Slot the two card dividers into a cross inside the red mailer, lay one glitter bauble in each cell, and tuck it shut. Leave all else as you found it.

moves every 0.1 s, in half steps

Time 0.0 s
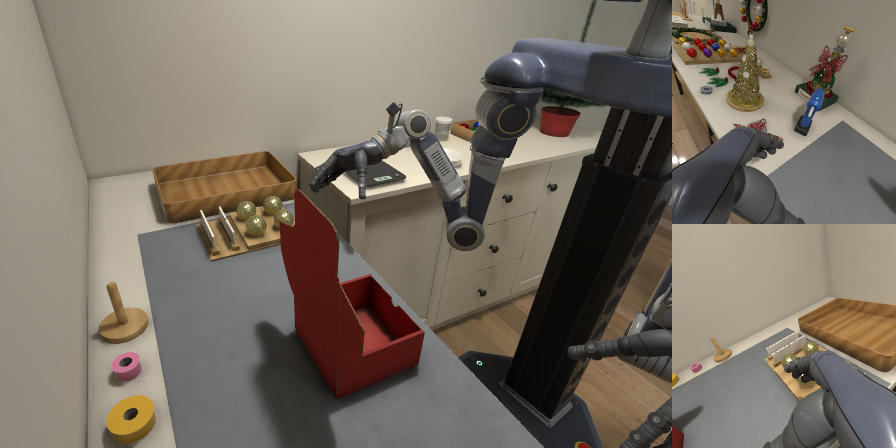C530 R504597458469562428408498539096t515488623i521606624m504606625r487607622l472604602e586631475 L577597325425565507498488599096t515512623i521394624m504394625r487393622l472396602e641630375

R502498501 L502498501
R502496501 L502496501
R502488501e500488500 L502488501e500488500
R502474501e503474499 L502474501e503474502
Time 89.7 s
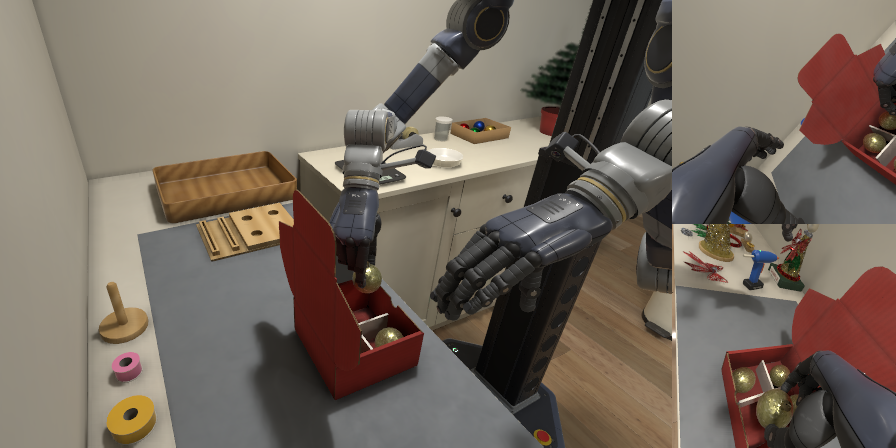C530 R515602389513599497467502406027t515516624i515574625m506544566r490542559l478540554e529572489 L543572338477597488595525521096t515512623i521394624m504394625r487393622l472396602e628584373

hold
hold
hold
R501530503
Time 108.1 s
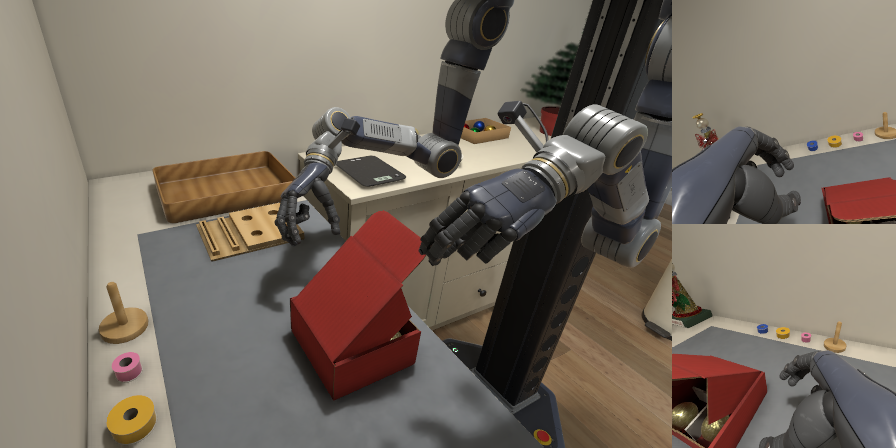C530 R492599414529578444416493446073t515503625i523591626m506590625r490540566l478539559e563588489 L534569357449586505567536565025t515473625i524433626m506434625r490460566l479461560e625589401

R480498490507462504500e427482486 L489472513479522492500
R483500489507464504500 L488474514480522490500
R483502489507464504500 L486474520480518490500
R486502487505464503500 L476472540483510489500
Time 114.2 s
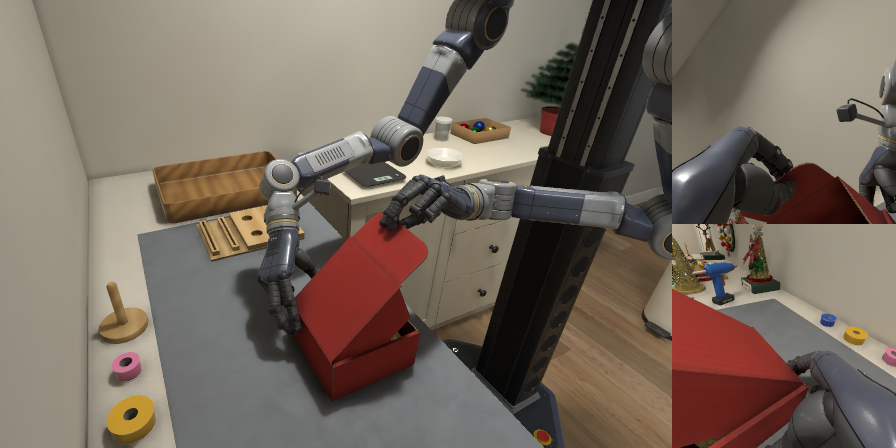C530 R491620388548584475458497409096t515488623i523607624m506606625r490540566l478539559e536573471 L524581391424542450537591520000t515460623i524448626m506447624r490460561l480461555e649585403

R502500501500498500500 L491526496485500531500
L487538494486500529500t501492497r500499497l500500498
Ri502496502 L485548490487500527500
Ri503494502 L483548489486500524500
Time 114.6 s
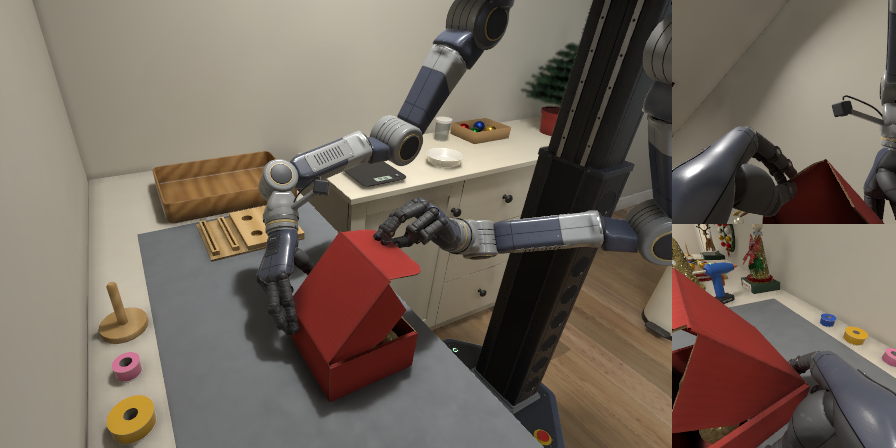C530 R490620388548584475458498409096t515488623i523609623m506606625r490540566l478539559e536573471 L521588390417519447517598509000t515462624i523447626m506447624r490459558l479461553e643587401

Ri502494502 L483540489487498522500t501490497r500499498l500499499
Ri502494502 L487530491492498516500
Ri502495502 L492516494
Li499506498m500504499r499499499l500499499
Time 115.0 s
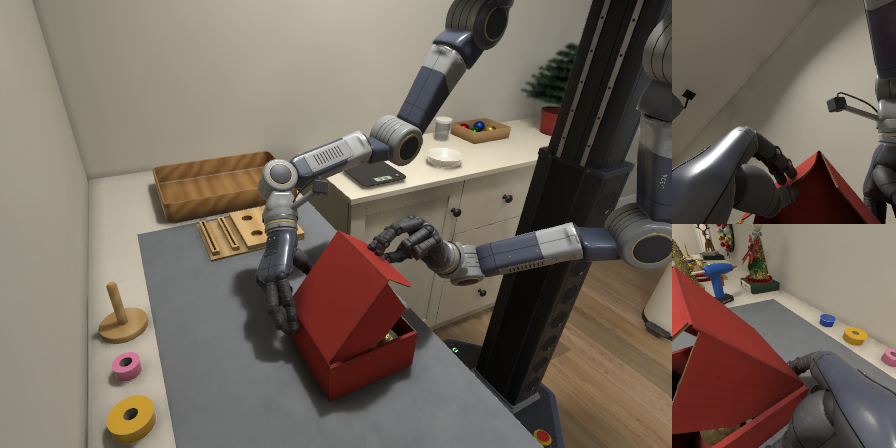C530 R490620387548584475458497409096t515488623i523606624m506606625r490540566l478539559e536573471 L519592389416507446506600503005t516466625i524447626m506446624r490459557l479460552e635589400

hold
Ri502495502
Lt500490498i499504499m500502500
Lt500498500i500501500m500501500
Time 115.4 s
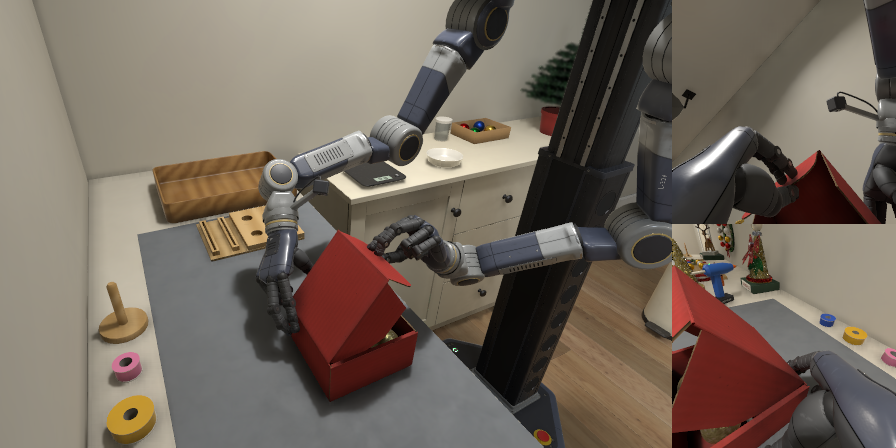C530 R490620387548584475458498409096t515488623i523607624m506606625r490540566l478539559e536573471 L519593389416507446506600503006t516467626i524446626m507445624r490458556l478459551e635589400

Ri502494502 Lt500501500i500499500m500499500
Ri502494502 Lt500502499i499498499m500498499
Lt500502499i500495500m500497499
Lt500504499i501490500m500494500r500501502l500501501
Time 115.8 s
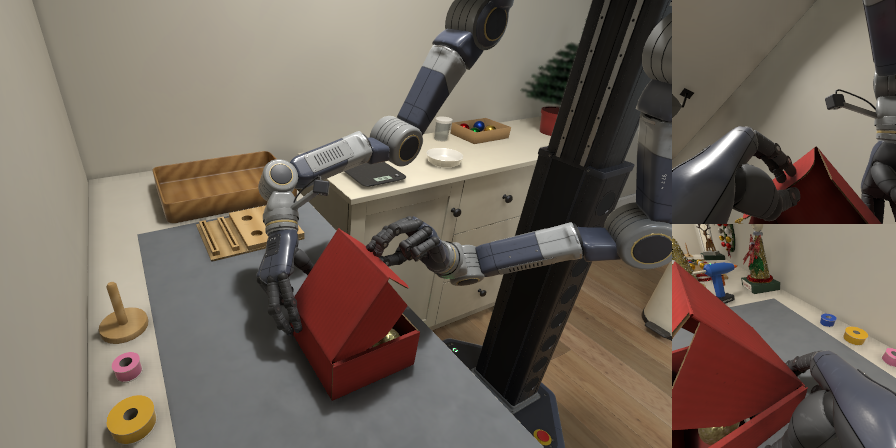C530 R490620388549584475458498409096t515488623i525604625m506606625r490540566l478539559e536573471 L519593389416508446507600504013t516470625i524442626m507442624r490458556l478459551e635589400

Lt499510499i500488498m500486501
Ri500498501 Lt499508499i500485498m500489501r500501506l501501505
Lt499504500i499487498m499491501l501501504
Ri499499500 Li499491499m500497501
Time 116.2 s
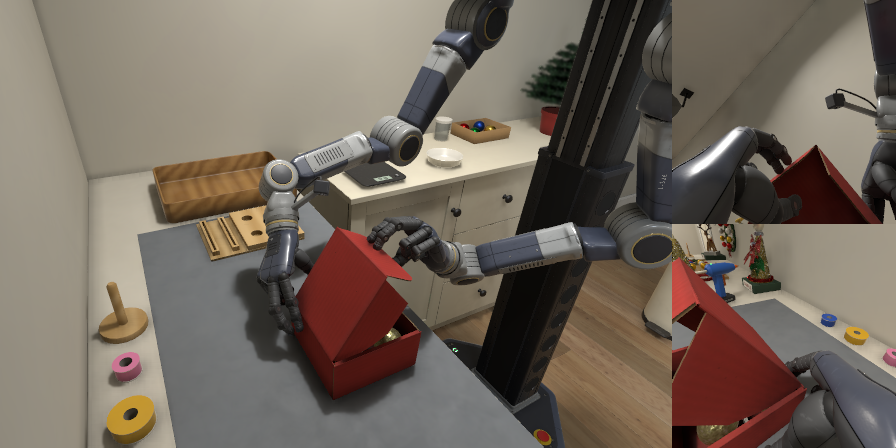C530 R491620388549584475458497409096t515488623i525603625m506606625r490540566l478539559e536573471 L519593389416508446507600504036t515478625i524425624m506429625r490459562l479461556e635589400

L512494508t500499500i500501501m500499501r500500502l500500502
Ri499501500 L540484524i500505501r500500502l500500502
Ri499504499 L553470533502500496500i500506501r500500502
Ri500506498 L542456523510502485500r500500502l501500502
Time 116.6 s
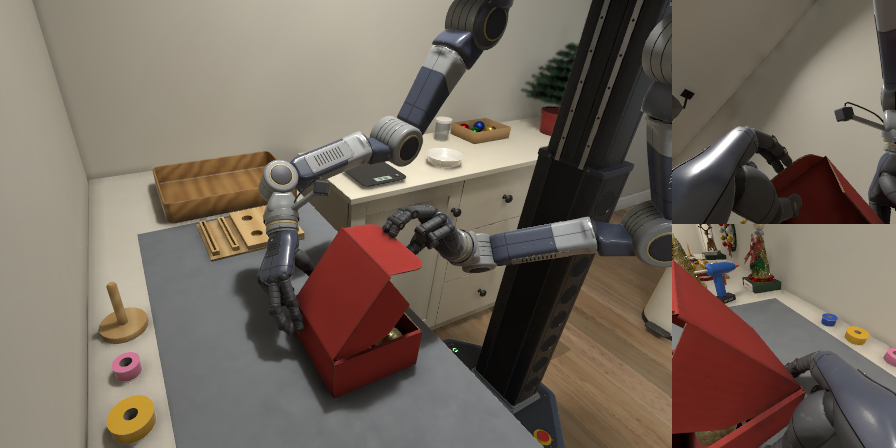C530 R491621388549584476459498409096t515488623i524603625m506606625r490540566l478539559e536573471 L526589394417512446511599506033t515477624i524429625m507429626r490459564l478461558e642587400

R502496501 L522446509515502474500m500501499r500500502
L513440502517502470500l500500502e553482515
L507440499518504469500r500501501l500500501
L503444495518504469500
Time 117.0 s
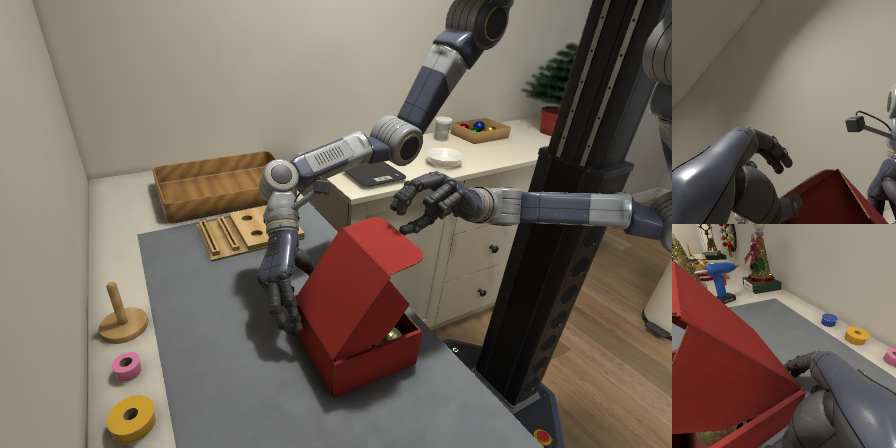C530 R491620388549584476459498409096t515488623i524606624m506606625r490540566l478539559e536573471 L529577394422539451534592519032t515477624i523430625m506429625r490460566l478461560e654583403

L498450495518504469500
L491460491518502469500
L480474486517502470500
L470490483519504469500
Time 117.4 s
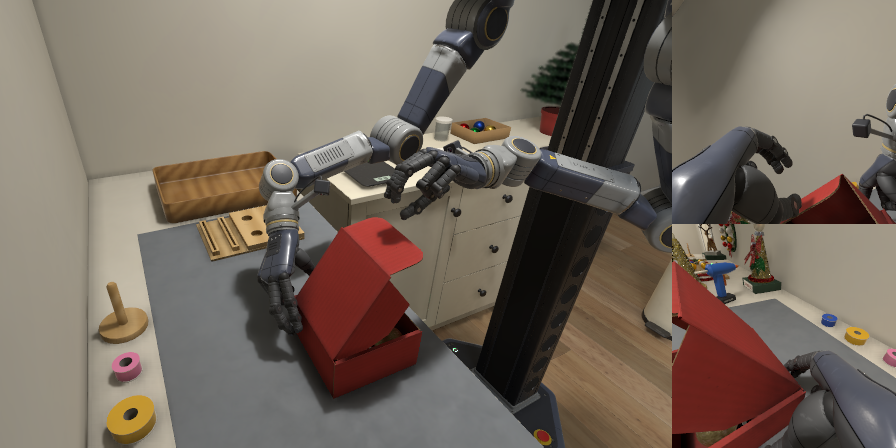C530 R491620388549584476459498409096t515488623i524606624m506606625r490540566l478539559e536573471 L527571392431559459552581529032t515477624i523430625m506429625r490460566l479461560e651584407

L465500481520504468500
L461506481519504467500
L462506481517504470500
L471506486515504474500
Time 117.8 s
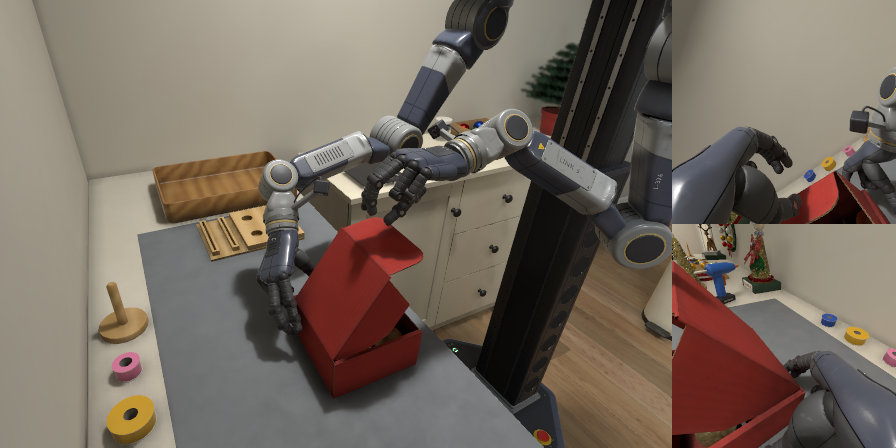C530 R491620388549584476458498409096t515488623i524606624m506606625r490540566l478539559e536573471 L518572387448580471571559538032t515477624i523430625m506429625r490460566l479461560e631589401

L480504490511502481500
hold
hold
hold
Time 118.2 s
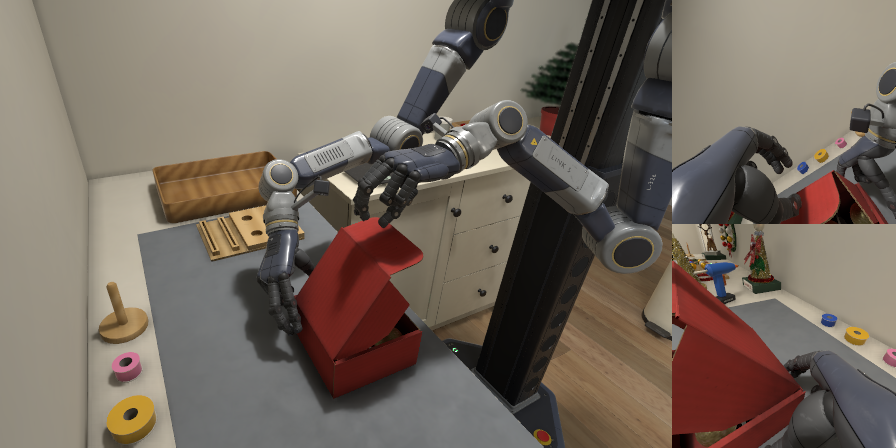C530 R491620388549584476458498409096t515488623i524606624m506606625r490540566l478539559e536573471 L516573386453584475575554540032t515477624i523430625m506429625r490460566l479461560e624589397

hold
hold
hold
hold
L502500501
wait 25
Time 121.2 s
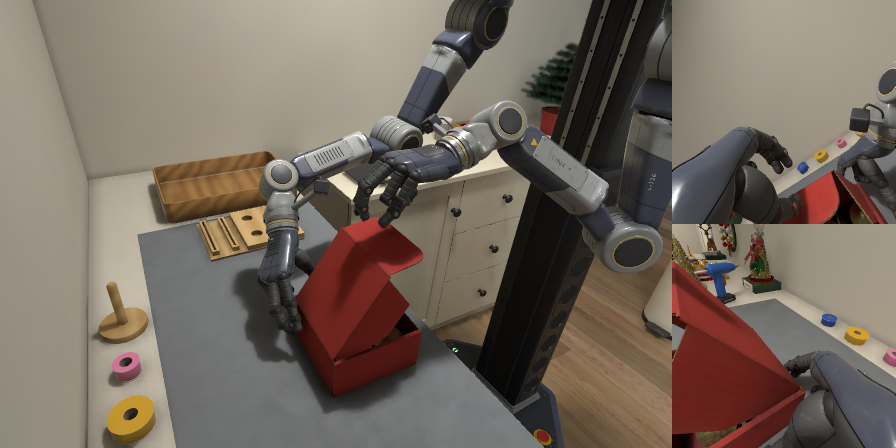C530 R491620388549584476458498409096t515488623i524606624m506606625r490540566l478539559e536573471 L516573386453584475574554540032t515477624i523430625m506429625r490460566l479461560e624589398

R508498506498502499500 L501520503501502498500t500507500i500493500m500493500
R513498509498504499500 L499542502501504498500t500509500i500492500m500492500
R512500508 L505550503500504500500
L511552505t500505500
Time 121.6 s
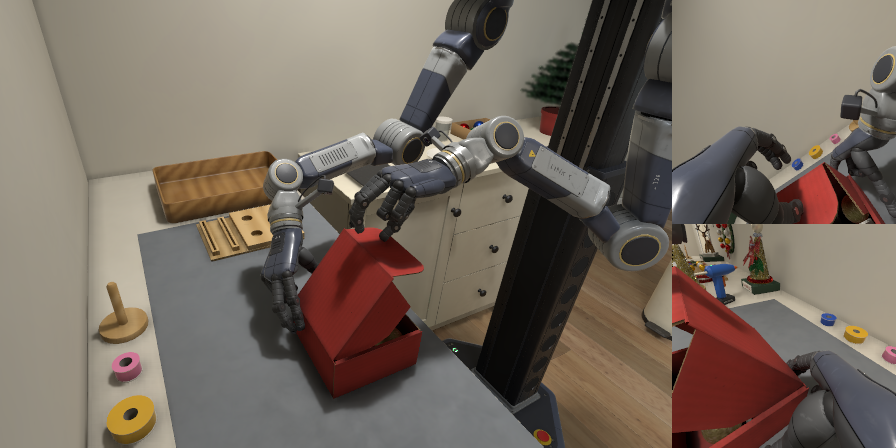C530 R492620389548584474457497410096t515488623i524606624m506606625r490540566l478539559e538575473 L516581387453585476576553538047t515484624i523422625m507422625r490460566l479461560e629589400

L511552505
L507552504
L503550499
L499546497
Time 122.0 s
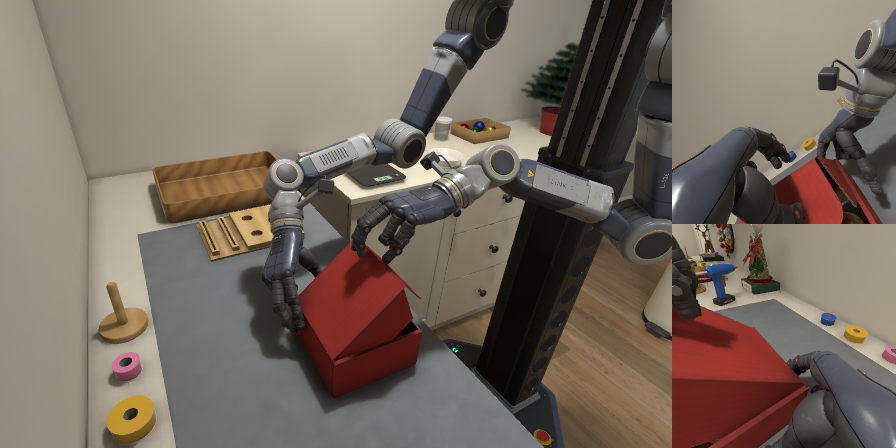C530 R492620389549583474457497410096t515488623i524607624m506606625r490540566l478539559e538575473 L517592387453585476576553538050t515486624i523422625m507421625r490460566l479461560e636588404

L495540497
L493536496
Ri500498500 L495534497t501499500
L500534500
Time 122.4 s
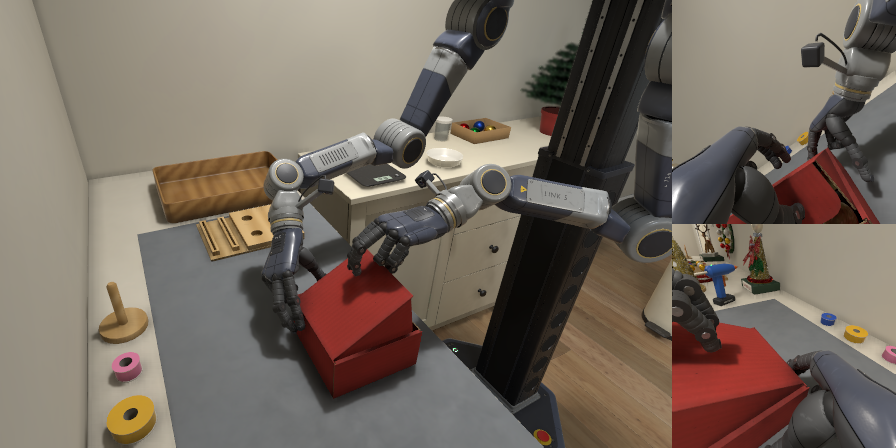C530 R492620389549583474457497410096t515488623i524606624m506606625r490540566l478539559e538575473 L516601387453585476576553538050t515487624i523422625m507421625r490460566l479461560e637588404

L507530504500500500500
Ri500497501 L514526507t500498500
Ri500496502 L511518505
Ri500495502 Lt500498500
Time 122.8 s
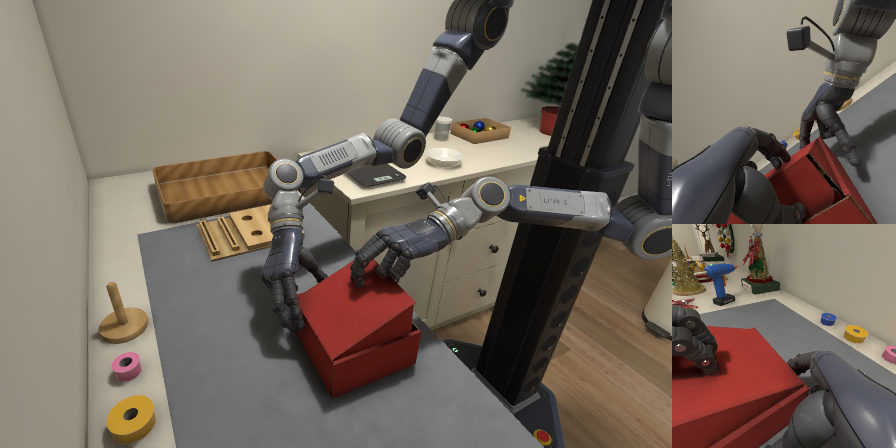C530 R492620389548584474457497410096t515488623i523606624m506606625r490540566l478539559e538575473 L518606387453585476576553538050t515486624i523421625m507421625r490460566l479461560e640587406

hold
Ri500495501
Ri500495501 Lt500497500
Ri500494502 Lm500500501
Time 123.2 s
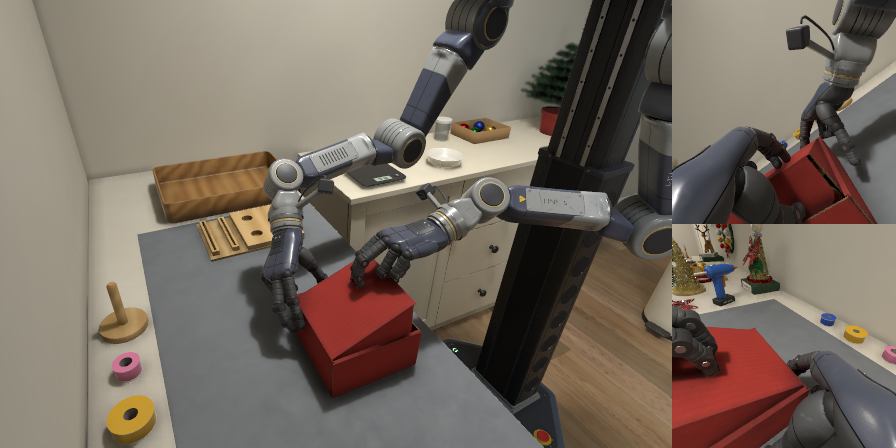C530 R492620389548583474457497410096t515488623i523604624m506606625r490540566l478539559e538575473 L518606387453585476576553538050t515486624i523421625m507421625r490460566l479461560e640587406

Ri501492502 Lr500499500
Li501500501
hold
Ri500493502 Lr500500501
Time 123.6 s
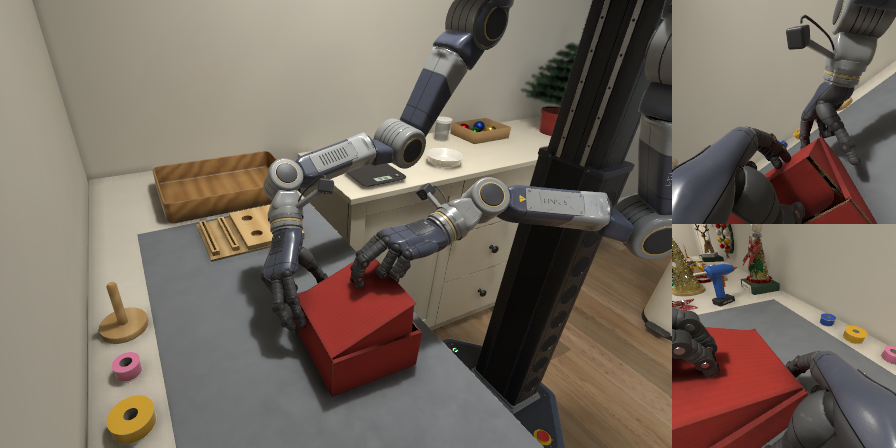C530 R492620389548583474457497410096t515488623i523601625m506606625r490540566l478539559e538575473 L518606387453585476576553538050t515486624i524421626m507421626r490460565l479461560e640587406

Ri500492502 Lt500497500
Li499500499m500500499
Ri500493501
Lr500500502
hold
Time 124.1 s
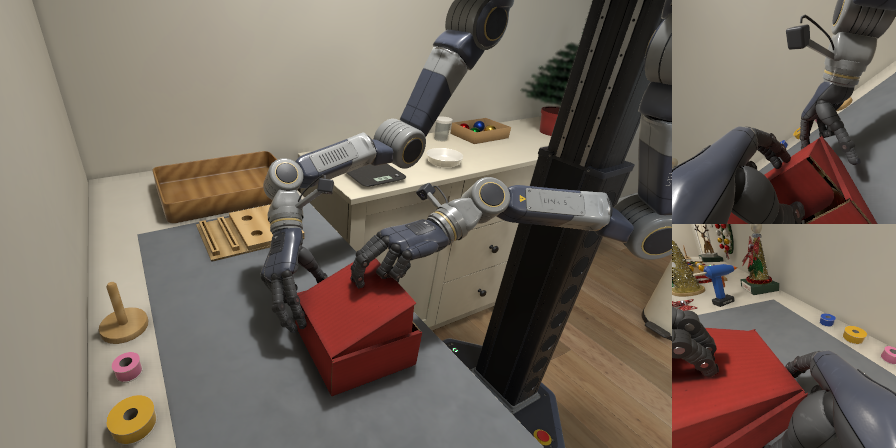C530 R492620389548583474456497410096t515488623i523599626m506606625r490540566l478539559e538575473 L518606387453585476576553538049t515485625i523421625m507421625r490460566l479461560e640587406

Ri501492502
Ri501491502
hold
Ri501493501
hold
Ri500494501
Ri500492502 Lt501497499
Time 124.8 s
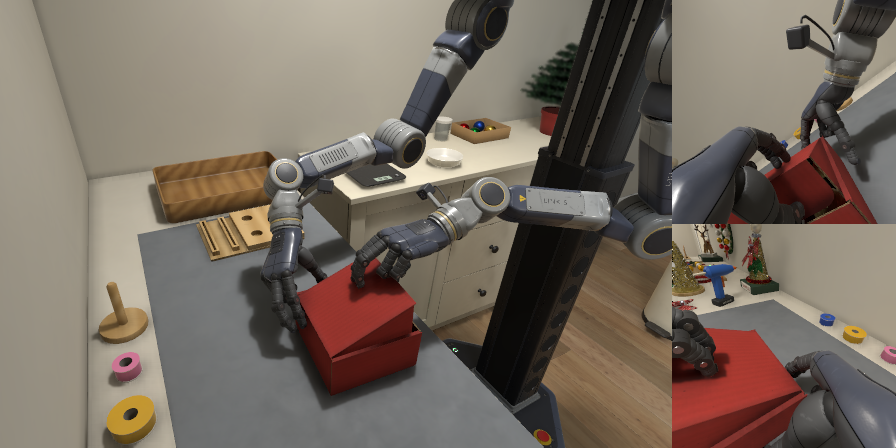C530 R492620389548583473456497410096t515488623i523597626m506606625r490540566l478539559e538575473 L518606387453585476576553538049t515485625i523421625m507421625r490460566l479461560e640587406

hold
Ri501493501 L502500501502502496500t501504499i500493500m500493500
Ri501495501 L506498501506504487500t501509500i500490500m500490500r500500502
Ri501497500 L510498503511506478500t501510500
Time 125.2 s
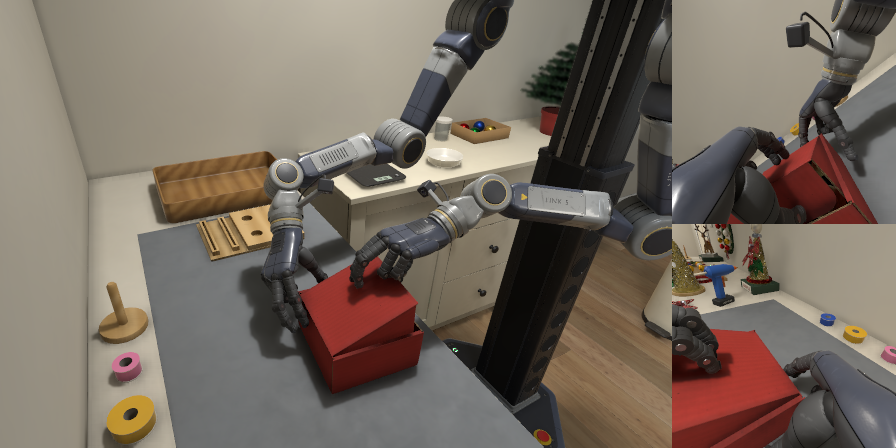C530 R492620389548583474456497410096t515488623i524594627m506606625r490540566l478539559e538575473 L519606388459589480580546538063t515492624i523414625m507414625r490460567l479461560e639588406

L512498503512506475500t500508500
Ri500499500 L513500506511506477500t500505500r500500499
Ri500507499 L512508508508506484500t500501500
Ri500510498 L513520506t500498500
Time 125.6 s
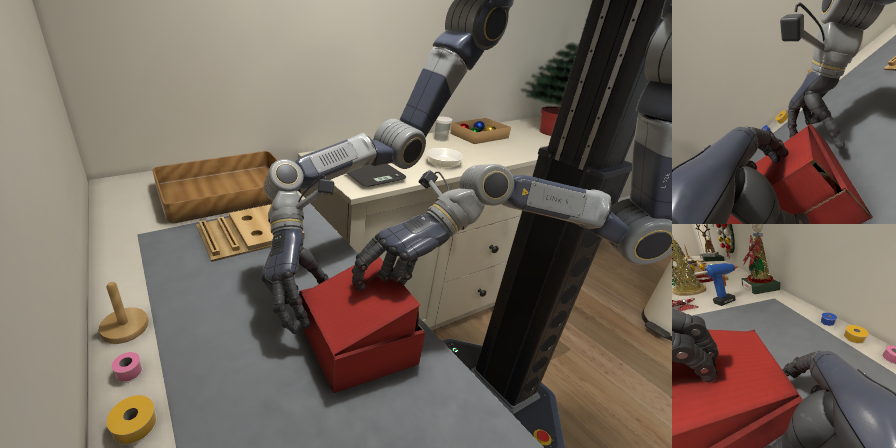C530 R492620389549583474457497410096t515488623i524597627m506606625r490540566l478539559e538575473 L521608389471595488587531538071t516497624i523411625m506411625r490460567l479461560e635588404

Ri500510498 L513528506502500496500
Ri500506498 L509532504m500502501
L507532504500500500500t499499501
L505524503
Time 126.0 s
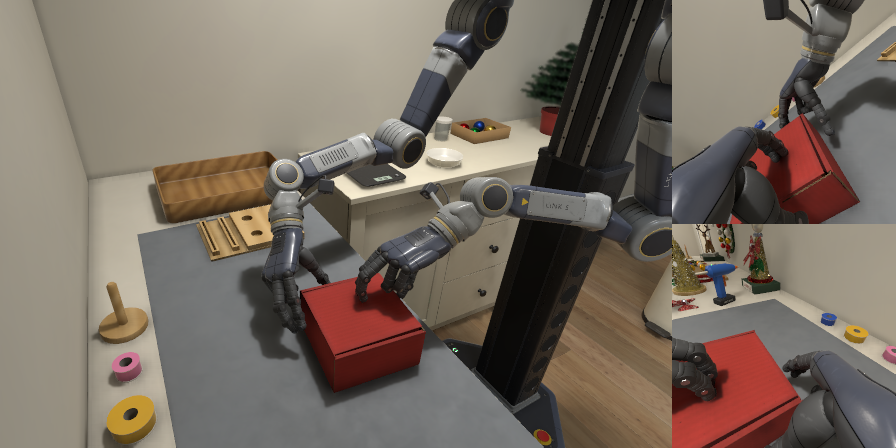C530 R492620389549583474457497410096t515488623i524605624m506606625r490540566l478539559e538575473 L523615390472595488587531538070t515495624i523411625m506410626r490460567l479461560e638588405

Ri500501500 L504512500
Lm500503500
hold
hold
